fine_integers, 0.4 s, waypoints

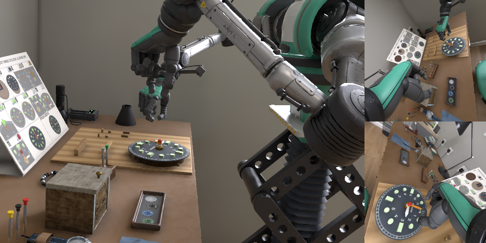R 409 -132 894, 4 6 -100, 53 85 8, 16, tips 17 25 107, 17 68 108, 6 44 74, -10 41 65, -21 39 59. L 401 231 1062, 0 0 -100, -57 82 0, 17, tips 15 -24 124, 15 -69 126, 7 -43 74, -10 -40 66, -21 -39 60. Base. Camera 386 1011 1206, -5 -97 -26, -99 3 10
40924,-13247,89375,8543,29995,1129,1575,1710,2518,10655,1733,6827,10797,614,4358,7395,-967,4064,6529,-2141,3929,5905,40094,23071,106236,9348,-29930,41,1734,1525,-2390,12415,1542,-6950,12579,658,-4298,7380,-989,-4006,6622,-2123,-3881,5976,0,0,0

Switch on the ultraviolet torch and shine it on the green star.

47738,-20427,94375,17801,27380,2149,1614,1702,2505,10656,1650,6850,10823,600,4361,7422,-966,4061,6614,-2135,3953,5916,40049,23116,106219,9350,-29933,25,1760,1529,-2393,12415,1533,-6920,12574,655,-4306,7399,-996,-4112,6555,-2099,-3874,5981,18,-13,9
